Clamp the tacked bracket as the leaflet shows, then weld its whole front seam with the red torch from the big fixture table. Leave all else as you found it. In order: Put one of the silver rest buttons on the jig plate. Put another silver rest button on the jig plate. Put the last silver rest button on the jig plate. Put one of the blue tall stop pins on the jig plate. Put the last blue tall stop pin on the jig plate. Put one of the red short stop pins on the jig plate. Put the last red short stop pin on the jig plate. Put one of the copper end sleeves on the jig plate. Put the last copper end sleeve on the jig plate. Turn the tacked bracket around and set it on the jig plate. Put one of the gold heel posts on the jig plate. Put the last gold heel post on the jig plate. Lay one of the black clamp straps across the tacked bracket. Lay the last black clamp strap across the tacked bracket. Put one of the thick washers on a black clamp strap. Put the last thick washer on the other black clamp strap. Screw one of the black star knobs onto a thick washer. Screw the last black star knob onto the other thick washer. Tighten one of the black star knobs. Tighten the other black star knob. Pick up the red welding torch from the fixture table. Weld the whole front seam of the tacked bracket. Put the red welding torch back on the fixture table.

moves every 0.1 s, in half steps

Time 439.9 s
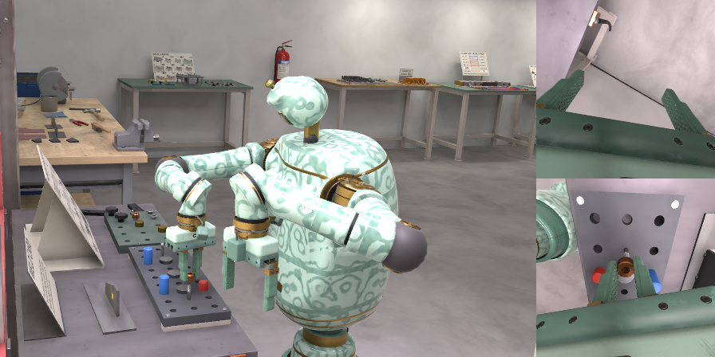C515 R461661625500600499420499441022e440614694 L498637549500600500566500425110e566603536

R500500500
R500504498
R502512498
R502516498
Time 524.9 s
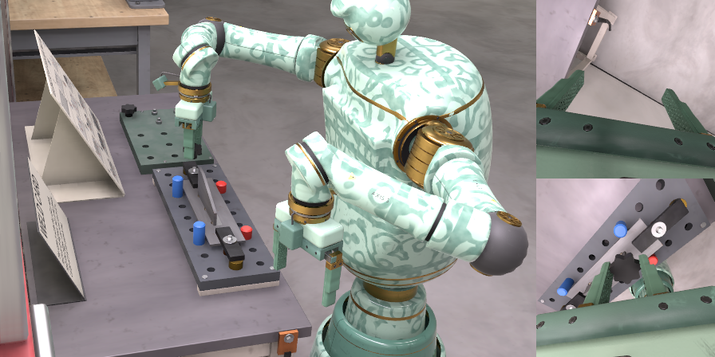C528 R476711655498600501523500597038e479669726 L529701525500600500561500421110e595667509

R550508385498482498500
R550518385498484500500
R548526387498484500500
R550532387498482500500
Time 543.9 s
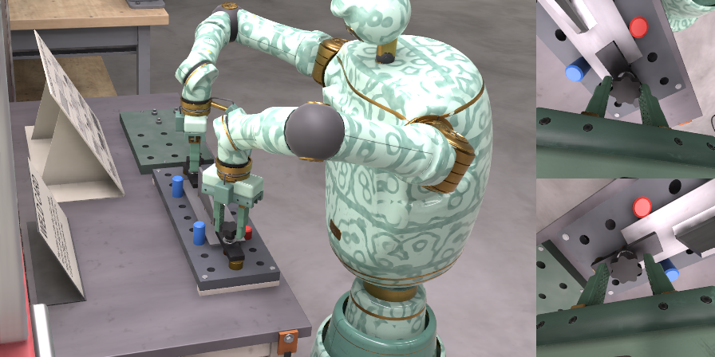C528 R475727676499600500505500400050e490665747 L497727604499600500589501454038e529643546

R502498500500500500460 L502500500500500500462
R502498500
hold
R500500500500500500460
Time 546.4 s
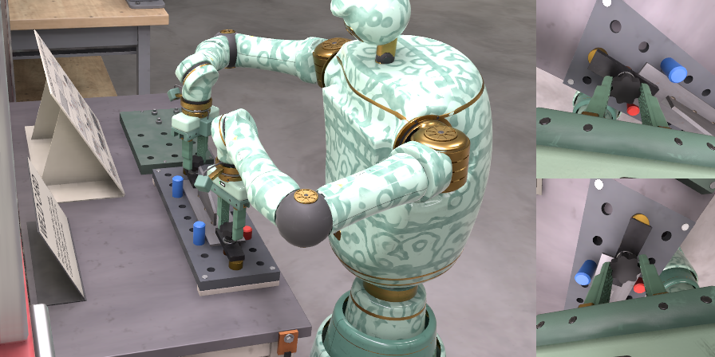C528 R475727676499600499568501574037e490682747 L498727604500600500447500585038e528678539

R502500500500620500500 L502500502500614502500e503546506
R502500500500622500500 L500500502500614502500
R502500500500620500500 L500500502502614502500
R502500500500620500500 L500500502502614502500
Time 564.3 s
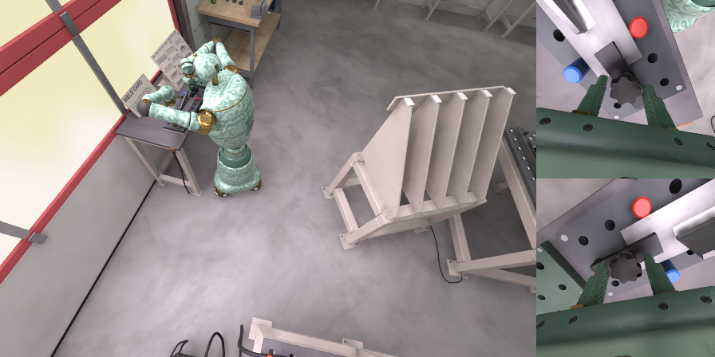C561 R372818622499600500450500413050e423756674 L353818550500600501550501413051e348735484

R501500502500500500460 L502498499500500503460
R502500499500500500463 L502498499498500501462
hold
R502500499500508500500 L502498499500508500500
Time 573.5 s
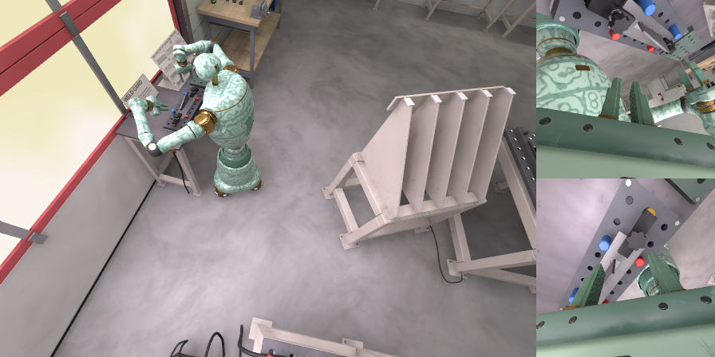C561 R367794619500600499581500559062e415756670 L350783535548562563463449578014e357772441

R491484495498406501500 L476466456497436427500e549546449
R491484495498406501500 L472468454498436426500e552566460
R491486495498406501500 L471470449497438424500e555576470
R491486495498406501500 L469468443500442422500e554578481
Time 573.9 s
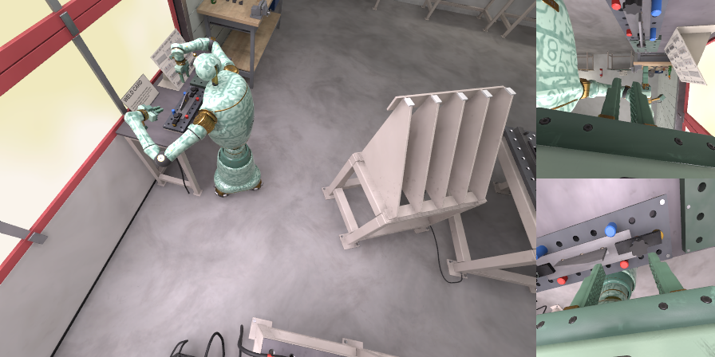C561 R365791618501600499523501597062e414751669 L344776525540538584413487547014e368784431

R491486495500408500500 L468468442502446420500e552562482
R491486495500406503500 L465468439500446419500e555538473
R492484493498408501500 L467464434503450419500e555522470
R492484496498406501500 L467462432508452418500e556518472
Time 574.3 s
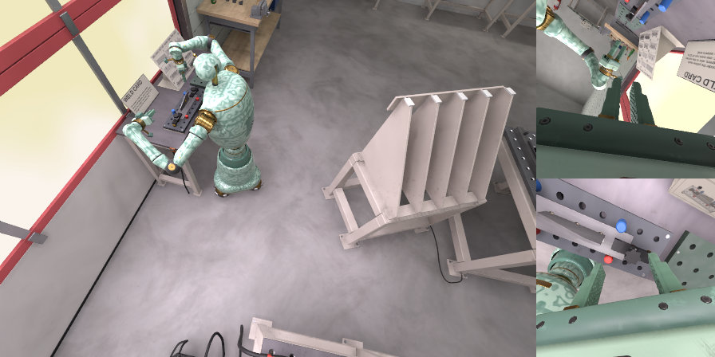C561 R363788617501600500456500590062e413746667 L336769512519519596410542510014e380793425

R491486495498408501500 L468460429512454417500e556508472
R491488495498410501500 L467458427512454415500e550508476
R491486495498418501500 L467454424515456415500e538520491
R494490495500432500500 L468448423522460414500e524530504
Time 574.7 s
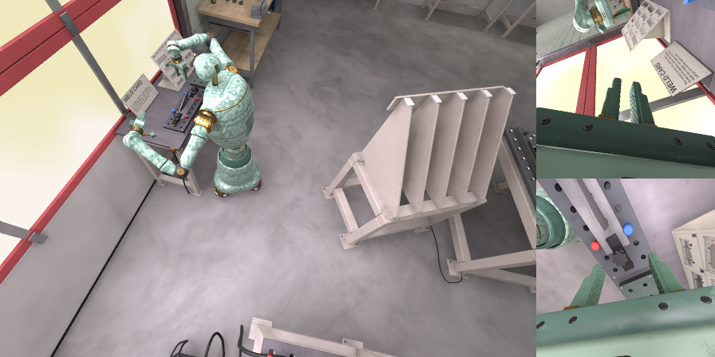C561 R361785615500600500410500544062e412742666 L329760496493506600453588491014e391795421

R496494498500456500500 L472450431524468423500e517518502
R500496500500482500500 L477460444521474438500e513504497
L485474464514482459500e511496494
L496490485507492482500e506498498
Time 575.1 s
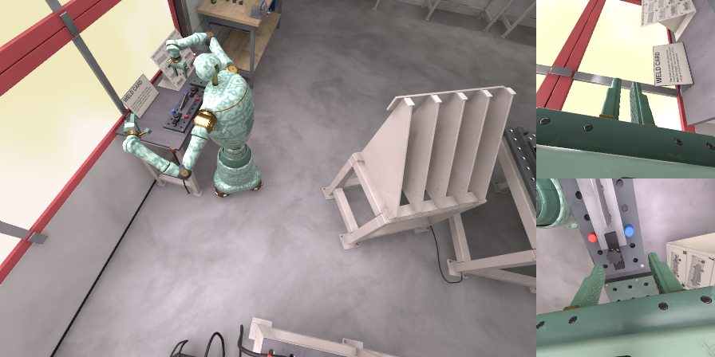C561 R360784615500600500403500525062e412740665 L324751484475500597498600499014e394796420

hold
R500500500
hold
L500498500
hold
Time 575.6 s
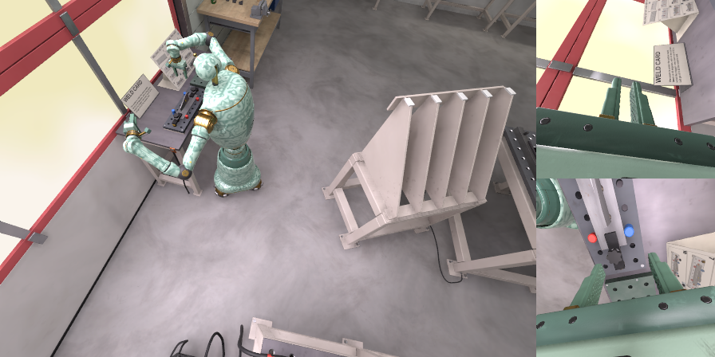C561 R360784615500600500403500526062e412740665 L324751484474499597500600501014e394797420

B500502502
B499505506
B497508510
B496511515
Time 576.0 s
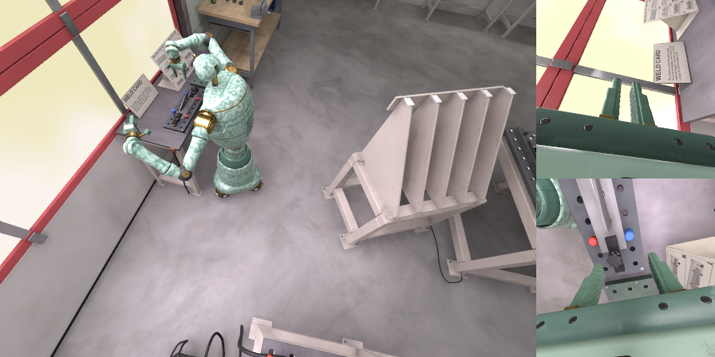C561 R359784612500600500403500524062e410740662 L325751480472500596500600500014e396797417

B496514519
B495517523
B494521527
B493524531
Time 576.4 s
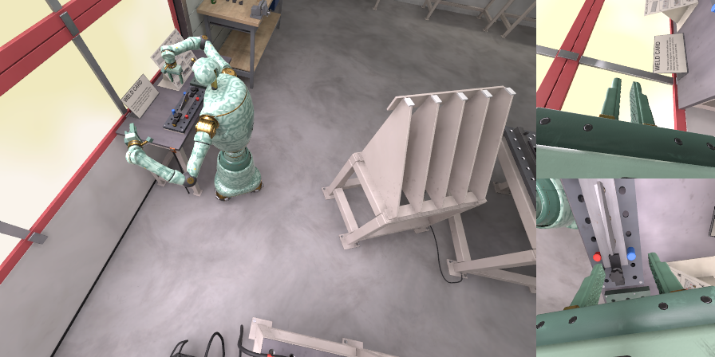C561 R354784598500600500402500518062e402740651 L329751464466500594500600500014e405797406

B492527535
B491529538
B489532542
B488535546
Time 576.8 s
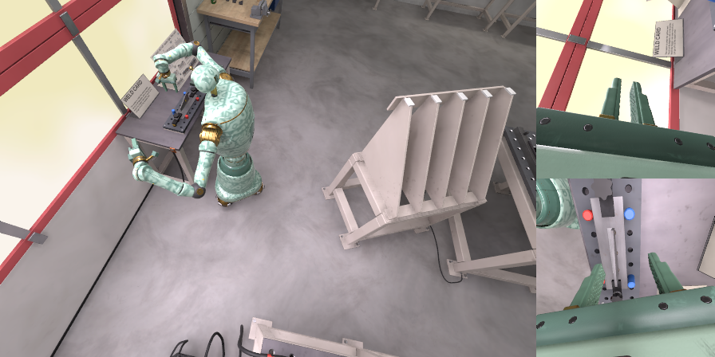C561 R349784573500600500400500506062e390740631 L339751437455500590500600500014e421797388

B488537549
B487539552
B486541555
B486544558
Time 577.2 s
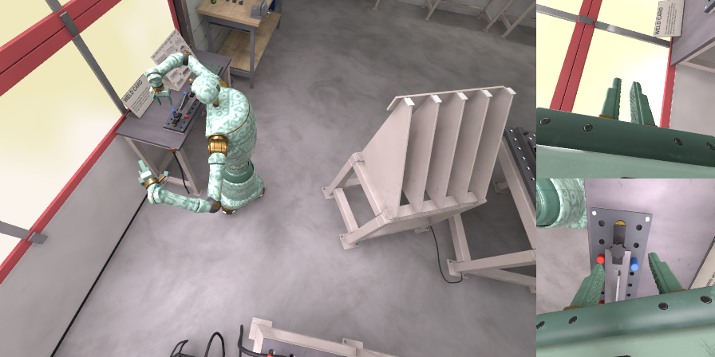C561 R346784538500600500400500491062e378740602 L358751403442500582500600500014e446797367

B485545560
B484547562
B483548564
B483549565
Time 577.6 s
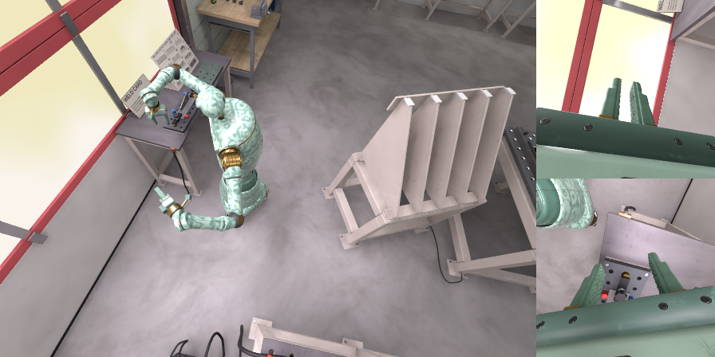C561 R351784496500600500404500473062e370740566 L387751365428500570500600500014e480796346

B483550566
B483551568
B482552569
B482552569
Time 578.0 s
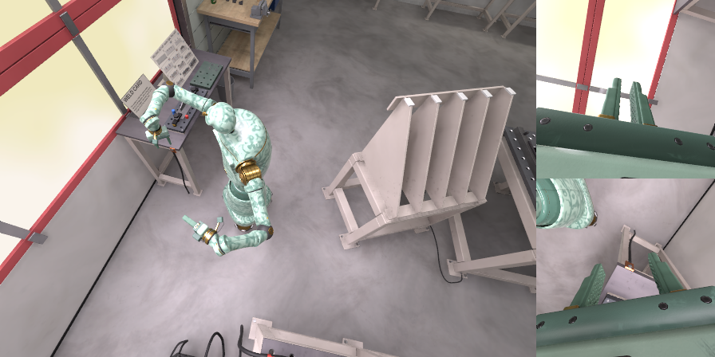C561 R363784453500600500411500454062e368740525 L425751332416500554500600500014e520797332

B482552569
B482552569
B482552569
B481553570
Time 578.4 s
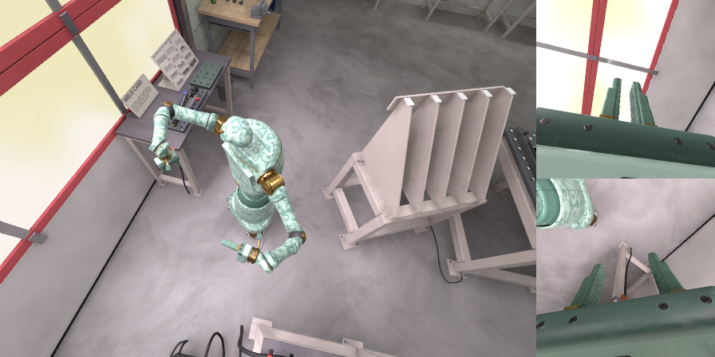C561 R386784412500600500423500437062e376740483 L471751306406500535500600500014e564797326

B482552569
B482551568
B483550567
B484548564
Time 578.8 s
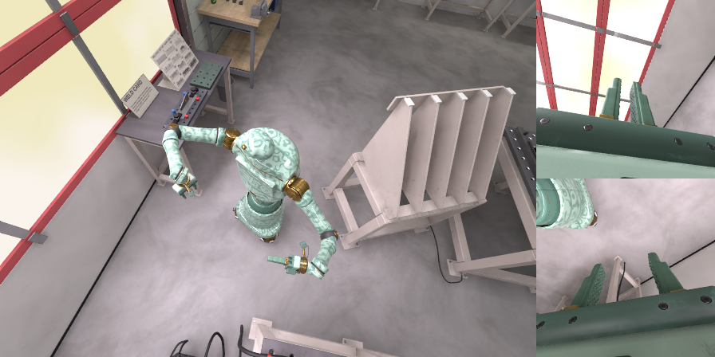C561 R416784377500600500437500422062e391740445 L521751291401500515500600500014e608797329

B484546562
B484546561
B485544559
B486543556
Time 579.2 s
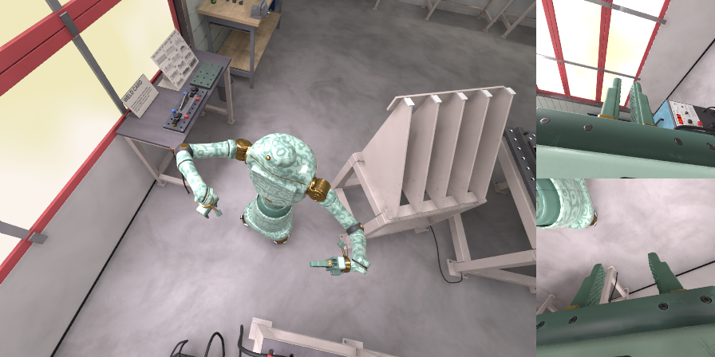C561 R447784352500600500452500412062e411740414 L566751286400499497499600500014e645796339

B487540553
B487538550
B488536548
B489533544
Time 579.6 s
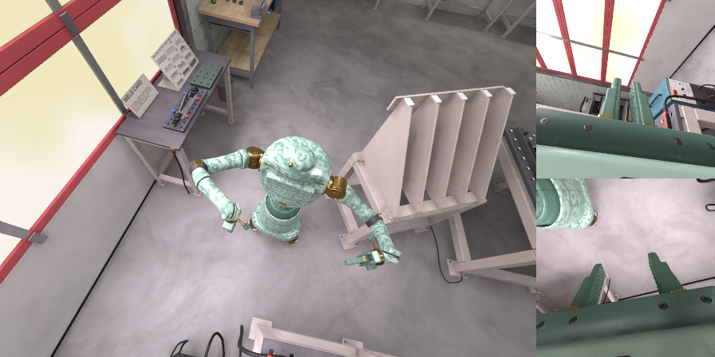C561 R477784335500600500466500406062e432740391 L605751288402499482499600500014e674797353

B491530540
B492528536
B492525533
B493522529
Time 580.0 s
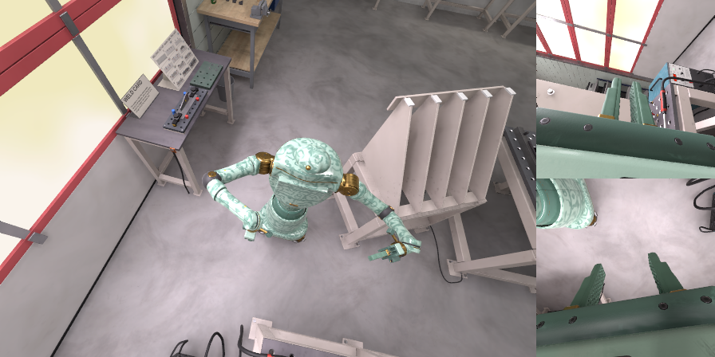C561 R500784326500600500477500403062e449740377 L632751293404499471499600500014e694797365

B494519525
B495515520
B496512516
B498510512
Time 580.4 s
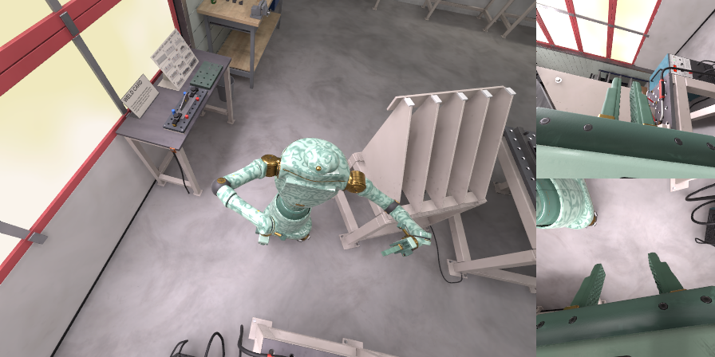C561 R514784322500600500483500401062e460740369 L648751298406499465500600500014e705797374

B499506508
hold
hold
hold
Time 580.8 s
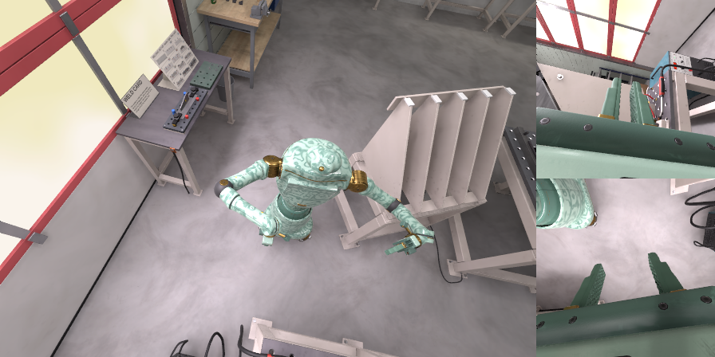C561 R517784321500600500484500401062e462740367 L651751299407500464500600500014e707797375

hold
hold
hold
B501500500
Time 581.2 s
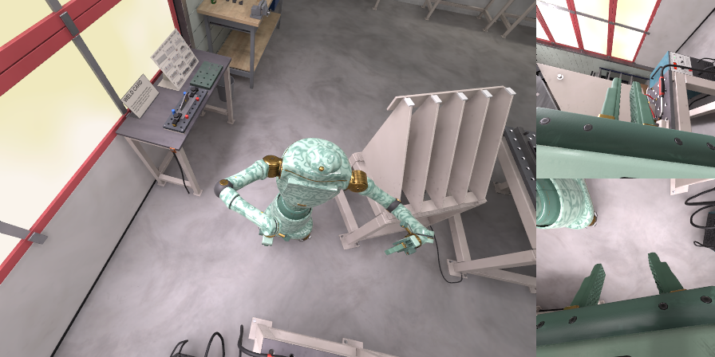C561 R517784321500600500484500401062e462740368 L651751299407500464500600500014e707797375

B503500500
B506500500
B508501500
B509501500
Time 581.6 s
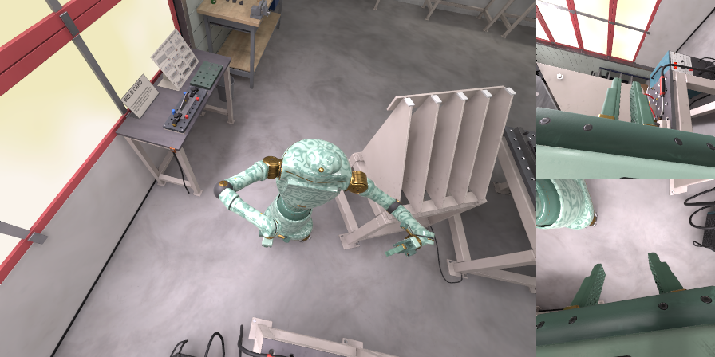C561 R516784319500600500484500401062e462740365 L651751297407500464500600500014e707797373

B510501500
B513501500
B515501500
B516501500
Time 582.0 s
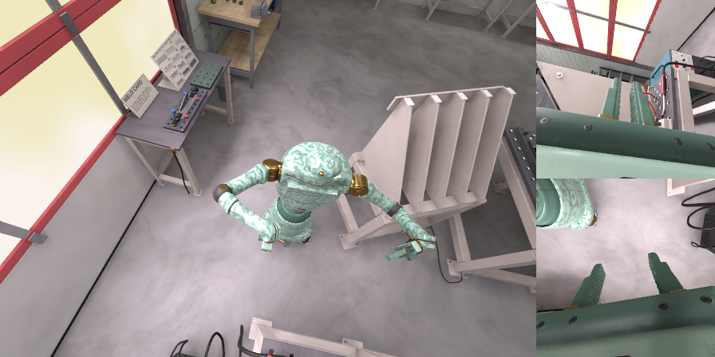C561 R516784314500600500484500401062e461740360 L650751292407500464500600500014e707797368

B518501500
B519501500
B520501500
B522501500
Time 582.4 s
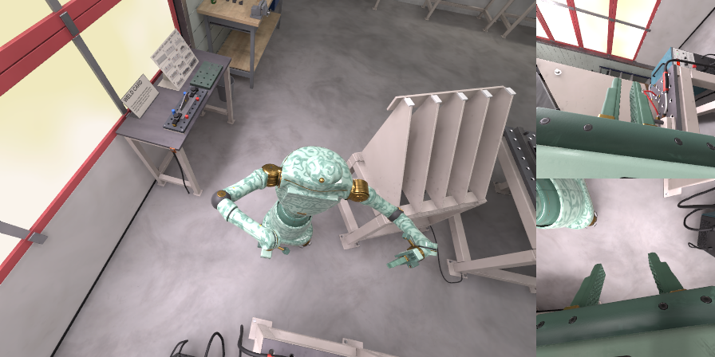C561 R515784306500600500484500401062e460740352 L650751284407500464500600500014e706797360

B523502500
B525502500
B526502500
B527502500
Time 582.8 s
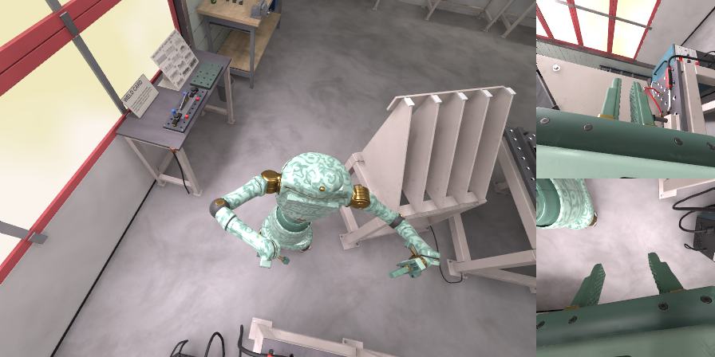C561 R514784295500600500484500401062e460740342 L649751273407499464500600500014e705797349

B527502500
B528501500
B529502500
B529502500
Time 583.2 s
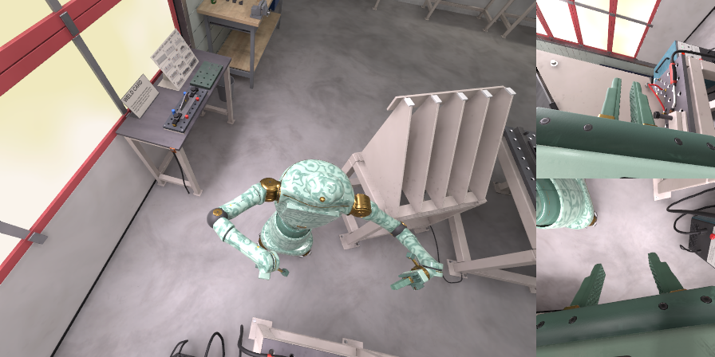C561 R513784284500600500484500401062e458740330 L647751261407500464500600500014e704797338

B530502499
B530502500
B530502500
B530502500
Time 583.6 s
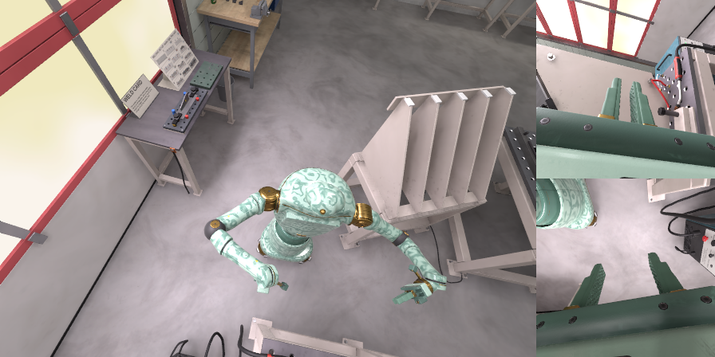C561 R512784271500600500484500401062e457740317 L646751248407500464500600500014e702797325

B529502500
B530502500
B530502500
B529502500
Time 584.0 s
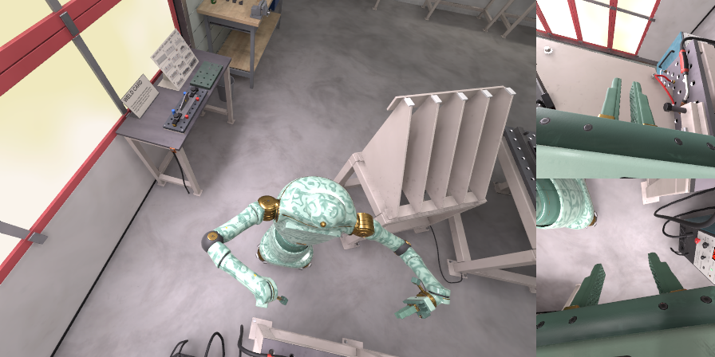C561 R511784258500600500484500401062e456740304 L645751236407500464500600500014e701796312

B528502500
B527502500
B527502500
B525501500
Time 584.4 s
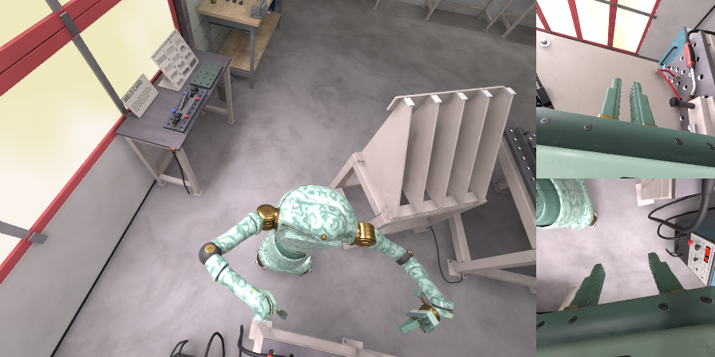C561 R510784246500600500484500401062e455740292 L644751224407500464500600500014e700796300

B524501499
B524502499
B522502500
B521501500
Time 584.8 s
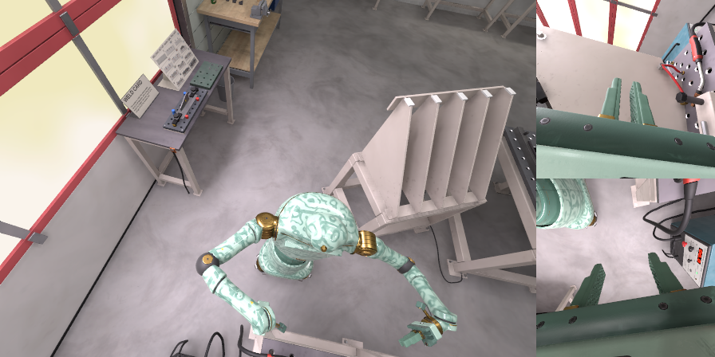C561 R509784236500600500484500401062e454740283 L643751213407500464500600500014e699796290

B520501500
B518501500
B516501500
B514501500
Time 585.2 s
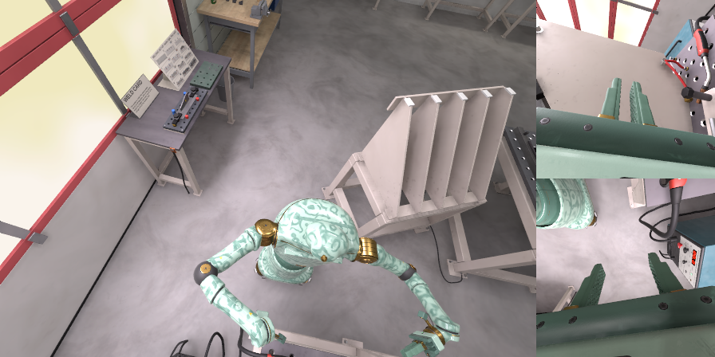C561 R508784228500600500484500401062e453740275 L642751206407500464500600500014e698797282

B513501500
B511501500
B510501500
B508501500
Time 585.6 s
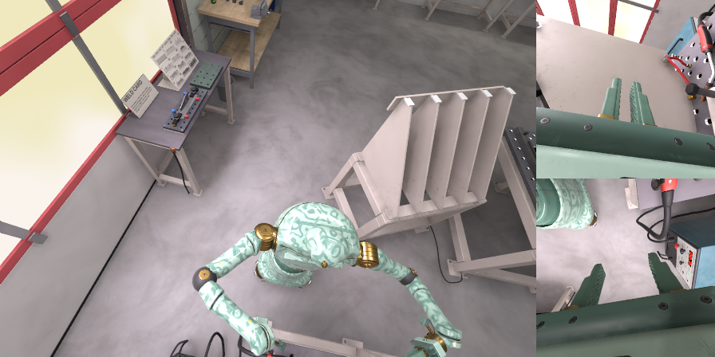C561 R507784223500600500484500401062e453740270 L641751201407500464500600500014e698797277

B506500500
hold
B501500500
hold
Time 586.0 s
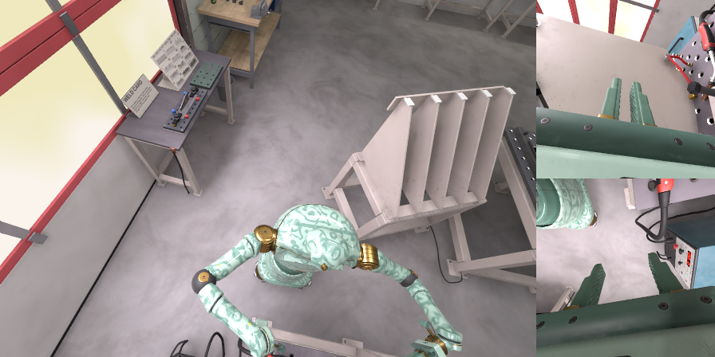C561 R507784222500600500484500401062e452740268 L641751199407500464500600500014e698797275

hold
hold
hold
hold
R516516485
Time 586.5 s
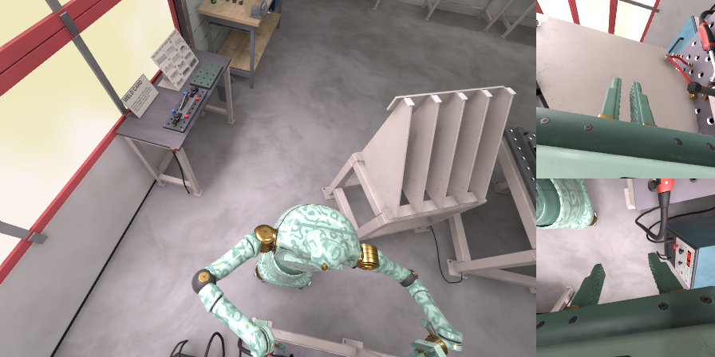C561 R507784222500600500484500401062e452740268 L641751199407500464500600500014e698797275

R531534468500498500500
R546550455503498500500
R552556447503498500500
R556560444502496499500
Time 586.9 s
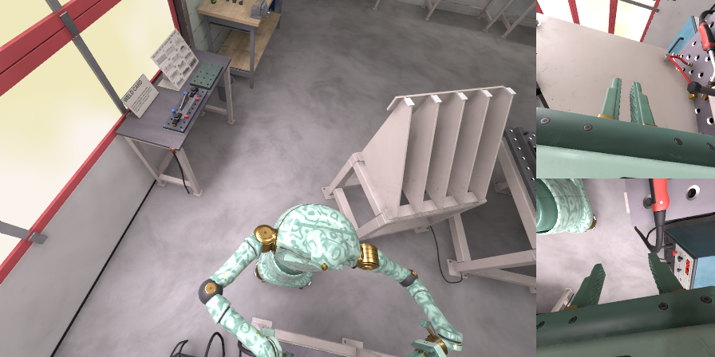C561 R516793213500600502485502401062e460744258 L641751199407500464500600500014e698796276

R556560442502496499500
R556562442
R554560443500498500500
R556560444500496500500
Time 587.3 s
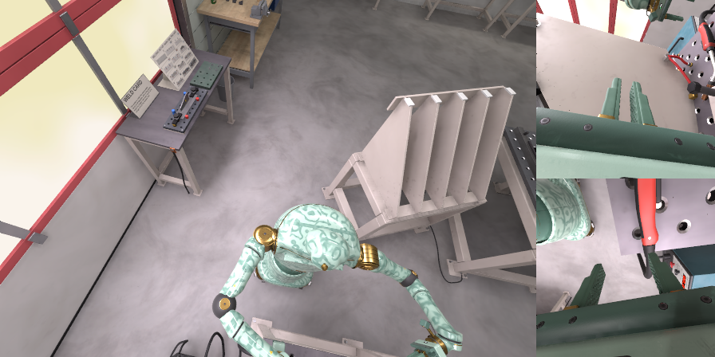C561 R528807200500600504487504401062e474751247 L641751199407500464500600500014e698796275

R556558444
R549552449499498498500
R538542461499498498500
R521522478
